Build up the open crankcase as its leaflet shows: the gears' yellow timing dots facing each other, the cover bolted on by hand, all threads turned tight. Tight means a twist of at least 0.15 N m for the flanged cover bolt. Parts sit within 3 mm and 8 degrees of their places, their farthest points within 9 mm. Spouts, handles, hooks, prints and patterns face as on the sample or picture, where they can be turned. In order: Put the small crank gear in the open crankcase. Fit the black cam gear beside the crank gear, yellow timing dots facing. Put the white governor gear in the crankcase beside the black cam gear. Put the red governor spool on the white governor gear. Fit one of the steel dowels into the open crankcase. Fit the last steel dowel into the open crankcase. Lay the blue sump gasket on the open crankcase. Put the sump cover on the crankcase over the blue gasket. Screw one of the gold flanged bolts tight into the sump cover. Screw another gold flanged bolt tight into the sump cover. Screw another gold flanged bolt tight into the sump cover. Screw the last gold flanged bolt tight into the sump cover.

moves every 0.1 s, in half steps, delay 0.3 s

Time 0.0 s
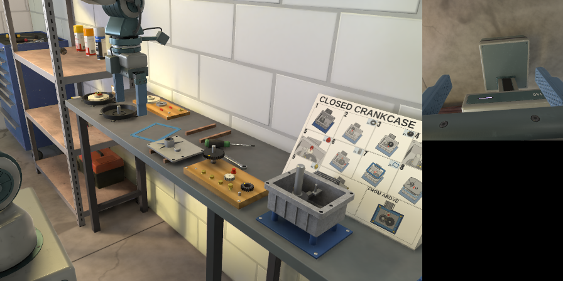C524 R456571451500600500559500419110e403486385

hold
B505500506
B516500519
B531501539
B543502555
R501502504 B550503564
B551503563
B546503556
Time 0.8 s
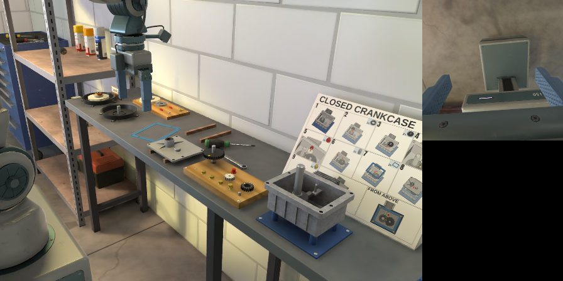C524 R457570464500600500566500425110e411486393

B536502542
B521501524
B510500502
R500498496 B513500481
B526499462
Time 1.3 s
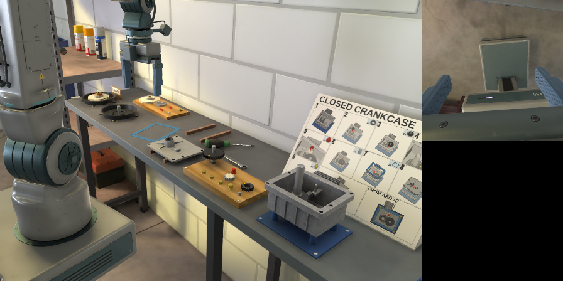C524 R456571489500600500579500438110e424486411

R507502505 B539498449
R507502503 B543498446
B537499455
B522500472
hold
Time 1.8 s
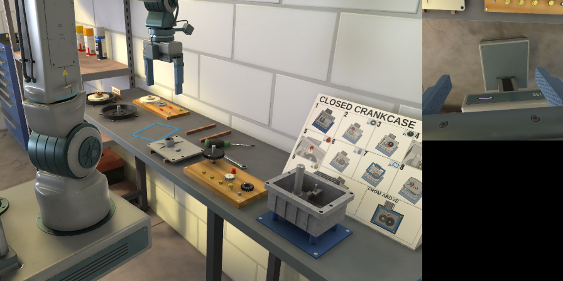C524 R477571493500600500570500429110e435486420

R495498497
hold
hold
hold
hold
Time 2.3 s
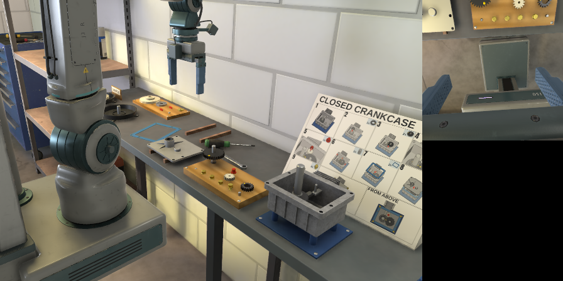C524 R485570494500600500566500425110e439486423

hold
hold
R509510498500498500460
R521522493500496500460
R538544487500490500460
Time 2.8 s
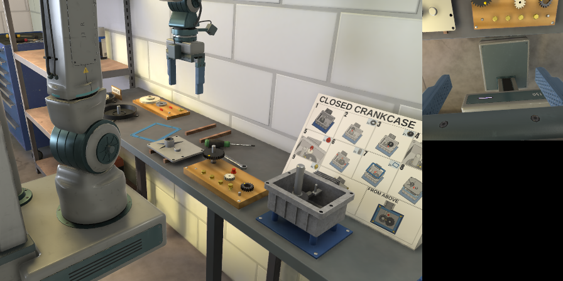C524 R485571494500600500566500425110e439486423

R553562482500486500481
R565574478500484500500
R569580477500484500500
R570582475500482500500
R570584475502482499500
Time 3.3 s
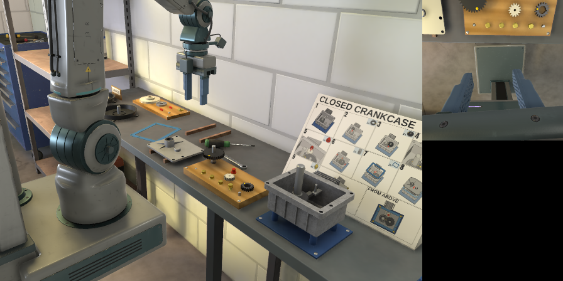C524 R496583491500600500573500432051e444486430

R572584477502482499500
R570584475500482500500
R570584478499482498500
R567586478500482497500
R560582479502484499500
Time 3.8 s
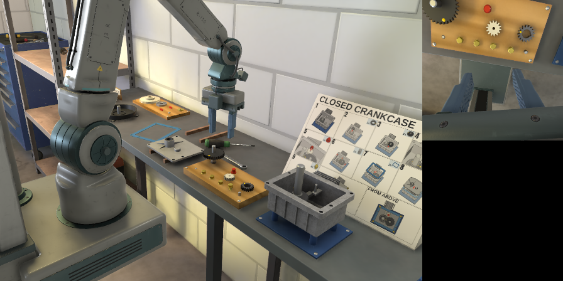C524 R515606484499600500583501445051e459491445

R553574482502486499500
R535556489500490500500
R519536495500492500500
R507516496
hold
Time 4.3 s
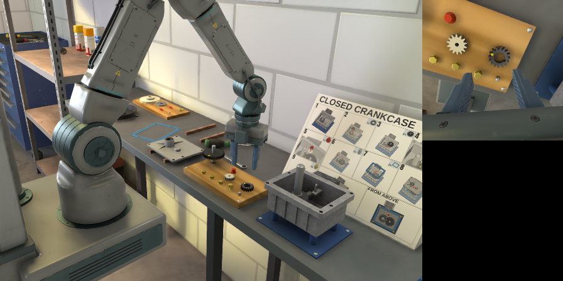C524 R530626480500600500590501457051e478501454

hold
R498500501
hold
hold
R500508500
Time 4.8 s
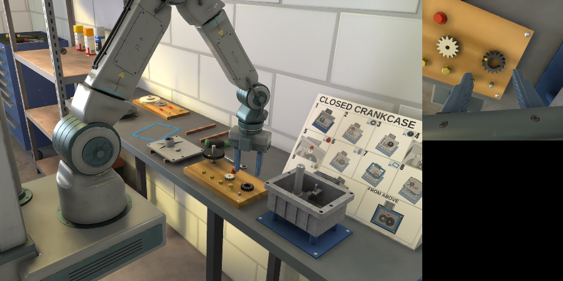C524 R531628479500600500591500458051e480502455

R501520502
R504532502
R504540502
R503540500
R503536500499502498500
R503528500
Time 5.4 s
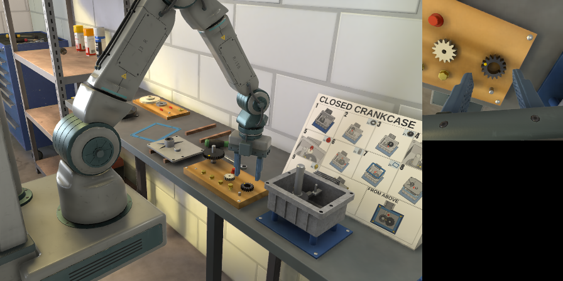C524 R531634480500600500591500459051e483505457

R500520500
R500510500
hold
hold
R500500500500500500476
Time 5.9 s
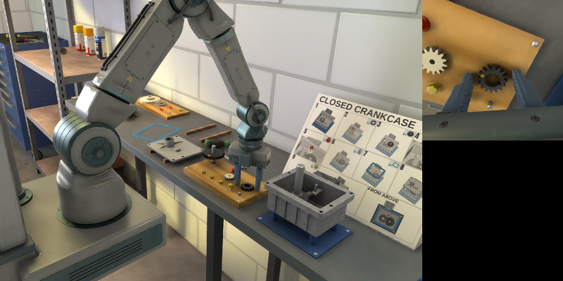C524 R531641480500600500591500458051e487509460

hold
hold
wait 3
R500488500
R499476498500504500500
R505466493500526500500
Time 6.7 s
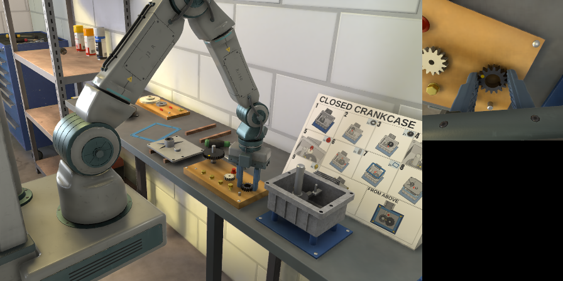C524 R531641480500600500591500458037e487509460

R511460485500550500500
R516456482500566500500
R519454476500572500500
R522456474500574500500
R524456472500576500500
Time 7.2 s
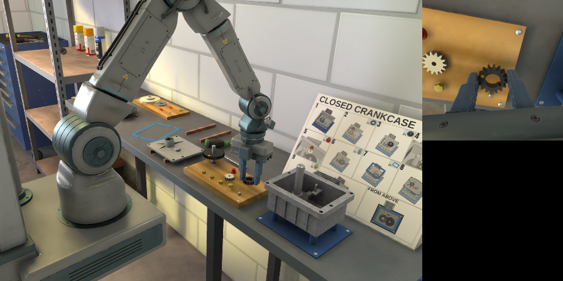C524 R533632477500600500573500432037e482504458

R523458471500576500500
R523458471500576500500
R524458472500576500500
R525458471500576500500
R524460470500576500500e486498509
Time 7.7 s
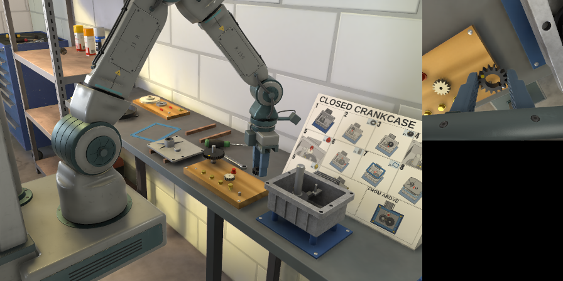C524 R539621470500600500512500401037e477501457

R526460468500576500500
R524462470500576500500
R526462468499576498500
R527462467499576498500
R527462467500576500500
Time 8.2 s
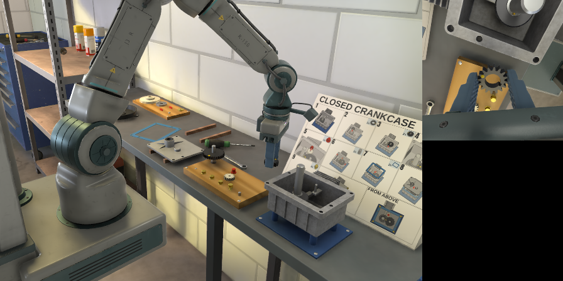C524 R546610462500600500445500416037e474501458

R527466467500578500500
R529466466500578500500
R529470463500576500500
R531476462500574500500
R527494467500566500500
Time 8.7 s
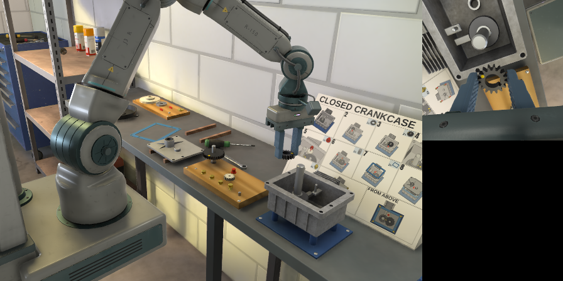C524 R553600453501600500404501472037e475502461

R521510475500556500500
R511520485500538500500
R503520495500520500500
hold
R500504500
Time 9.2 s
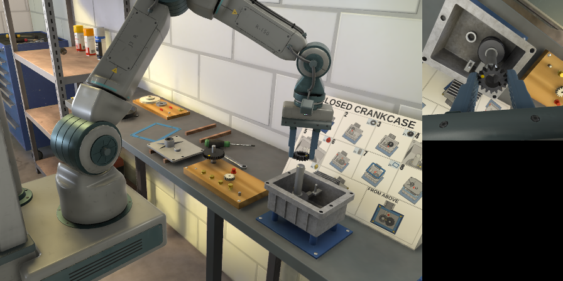C524 R559599446500600500403500526037e480507464

hold
hold
R498504501
R498510501
R498512501502500499500
R500512500
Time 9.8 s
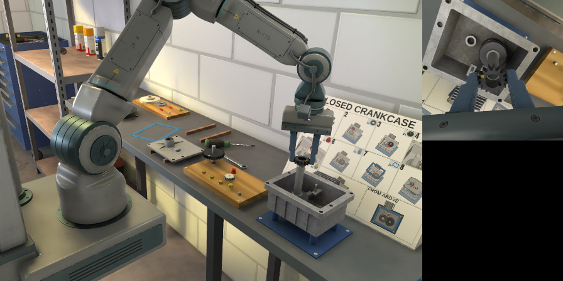C524 R559601446500600500404500529037e481507465

R500510500
R500512500
R500520500
R500528500e511514514
R500532500e511516514
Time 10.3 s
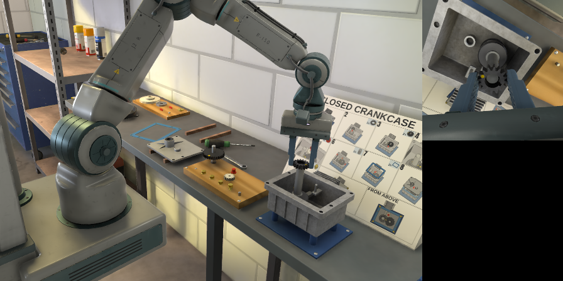C524 R559604446501600500404501529037e482508465

R500534500e513514510
R500534500e512512505
R500534500
R500532500
R500532500
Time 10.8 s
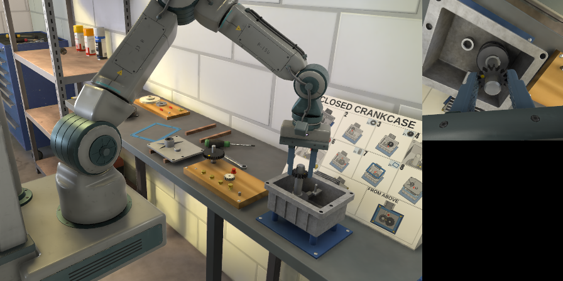C524 R559612446501600501404501529037e485511467

R500534500
R500534500
R500528500
R500522500
R500520500
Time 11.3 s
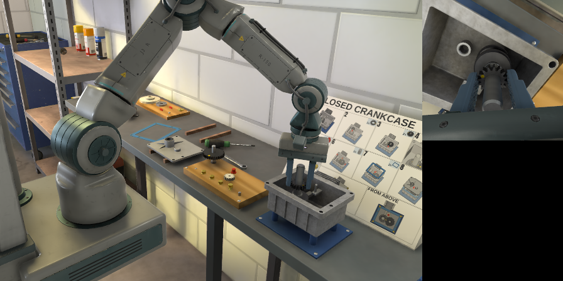C524 R559620446501600501404500529037e488514468

R500518500
hold
hold
R501516502
R501518502
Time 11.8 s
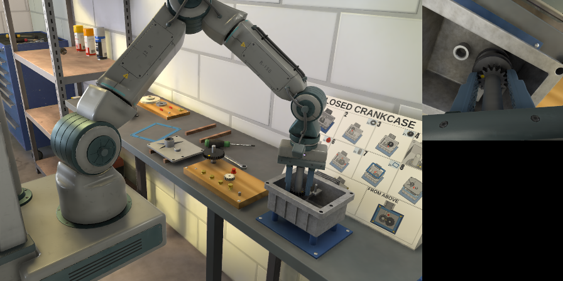C524 R559623446501600501404500529037e490516469

R501520502
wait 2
R501516502
R501510502
R500506500
R500502500500500500510
R500502500500500500509
hold
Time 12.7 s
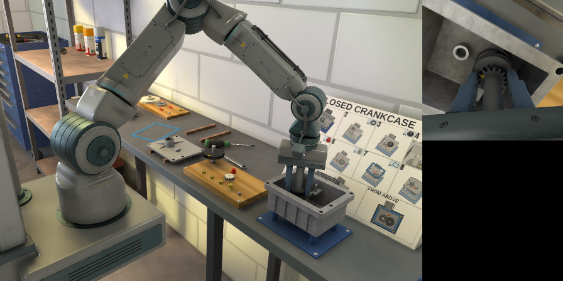C524 R559623446501600501404500529037e490516468

R500498500
hold
R500488500
R500476500
R500454500
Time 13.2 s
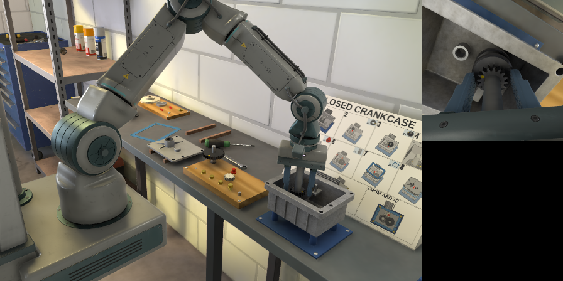C524 R559623446501600501404500529046e490516468

R500436500
R500424500
R500428500
R500446500
R500466500
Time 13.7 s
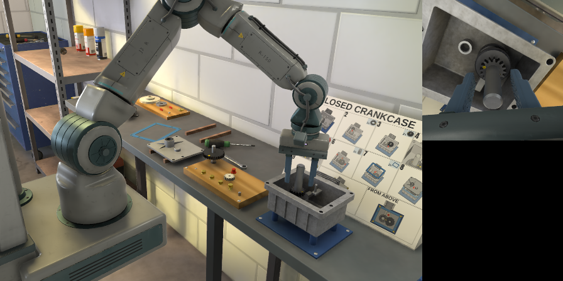C524 R559612446501600501404501529046e484510466

hold
R500496500
hold
hold
R497496505500492500485
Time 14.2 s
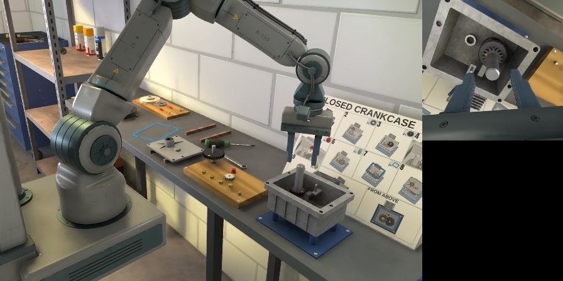C524 R559602446501600500404501529046e481507465

R490492513500480500500
R480494529500460500500
R469498544500442500500
R464502553500430500500
R459506557498424501500
R459508557498422501500
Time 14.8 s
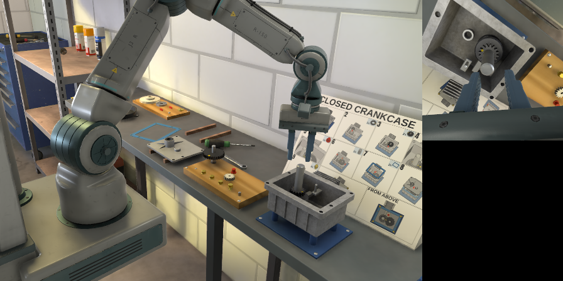C524 R556601450501600501400501508031e476504463

R459510560500422500500e471486496
R458510559500422500500
R458512559500422500500
R459512557500422500500
R460514559500422500500
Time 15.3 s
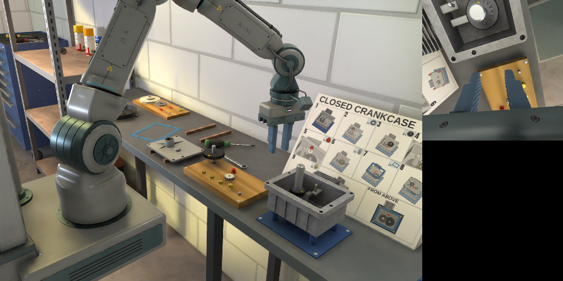C524 R545602465500600500418500442031e468499461

R459514560501422502500
R458514559501422502500
R459514557500422500500
R459514557500422500500
R459516557500422500500
